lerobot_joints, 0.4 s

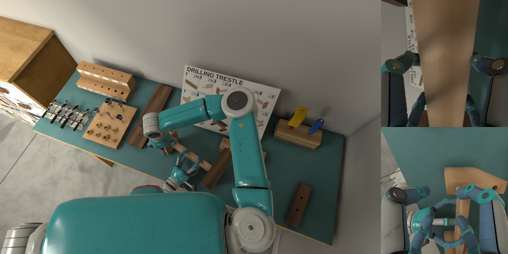R joints 93 25 -92 102 -91 71 -1, 372 -12 161, 5 0 -100, 11 -99 0, 57, tips 0 -35 123, 31 0 122, 0 35 123, -35 0 123. L joints -1 0 -59 87 -102 -20 146, 339 -127 72, 77 -64 1, -44 -55 -71, 78, tips 0 48 122, 44 0 123, 0 -43 122, -49 0 122. Torso joints 569. Base. Camera 28 -166 1025, 44 4 -90, -4 -100 -7
{"right_j1.pos": 93.4, "right_j2.pos": 25.4, "right_j3.pos": -91.9, "right_j4.pos": 102.3, "right_j5.pos": -91.5, "right_j6.pos": 70.8, "right_j7.pos": -1.1, "right_grip.pos": 45, "right_thumb_x.pos": 0.0, "right_thumb_y.pos": -35.2, "right_thumb_z.pos": 122.7, "right_index_x.pos": 31.0, "right_index_y.pos": 0.0, "right_index_z.pos": 121.5, "right_middle_x.pos": 0.0, "right_middle_y.pos": 34.8, "right_middle_z.pos": 123.2, "right_ring_x.pos": -34.6, "right_ring_y.pos": 0.0, "right_ring_z.pos": 123.3, "left_j1.pos": -0.9, "left_j2.pos": -0.4, "left_j3.pos": -59.4, "left_j4.pos": 87.1, "left_j5.pos": -101.5, "left_j6.pos": -19.8, "left_j7.pos": 145.6, "left_grip.pos": 62, "left_thumb_x.pos": 0.0, "left_thumb_y.pos": 48.1, "left_thumb_z.pos": 122.5, "left_index_x.pos": 44.0, "left_index_y.pos": 0.0, "left_index_z.pos": 122.6, "left_middle_x.pos": 0.0, "left_middle_y.pos": -43.2, "left_middle_z.pos": 122.4, "left_ring_x.pos": -49.3, "left_ring_y.pos": 0.0, "left_ring_z.pos": 122.1, "t1.pos": 568.8, "forward.pos": 0.0, "left.pos": 0.0, "turn_left.pos": 0.0}

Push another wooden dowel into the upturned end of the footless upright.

{"right_j1.pos": 91.0, "right_j2.pos": 23.9, "right_j3.pos": -93.1, "right_j4.pos": 99.7, "right_j5.pos": -90.5, "right_j6.pos": 70.1, "right_j7.pos": -3.6, "right_grip.pos": 45, "right_thumb_x.pos": 0.0, "right_thumb_y.pos": -35.3, "right_thumb_z.pos": 122.7, "right_index_x.pos": 45.5, "right_index_y.pos": 0.0, "right_index_z.pos": 127.6, "right_middle_x.pos": 0.0, "right_middle_y.pos": 34.6, "right_middle_z.pos": 122.9, "right_ring_x.pos": -34.8, "right_ring_y.pos": 0.0, "right_ring_z.pos": 123.0, "left_j1.pos": -1.4, "left_j2.pos": -0.8, "left_j3.pos": -58.7, "left_j4.pos": 87.4, "left_j5.pos": -100.8, "left_j6.pos": -19.0, "left_j7.pos": 144.3, "left_grip.pos": 50, "left_thumb_x.pos": 0.0, "left_thumb_y.pos": 4.0, "left_thumb_z.pos": 107.4, "left_index_x.pos": -15.8, "left_index_y.pos": -4.0, "left_index_z.pos": 85.6, "left_middle_x.pos": 5.0, "left_middle_y.pos": 13.7, "left_middle_z.pos": 83.4, "left_ring_x.pos": 6.7, "left_ring_y.pos": -5.0, "left_ring_z.pos": 93.1, "t1.pos": 568.1, "forward.pos": 0.0, "left.pos": 0.0, "turn_left.pos": 0.0}
